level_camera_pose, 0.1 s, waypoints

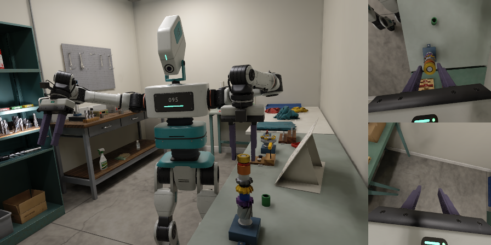R -524 205 872, -16 88 -44, -94 0 35, 56. L 174 267 747, 0 100 0, 93 0 -36, 49. Base. Camera 1325, -1 19 98, 100 7 0
R369551468484588456406500535056 L544567437500600500593500464049 B500500500

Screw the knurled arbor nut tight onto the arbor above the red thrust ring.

L544567437500600500597500475049
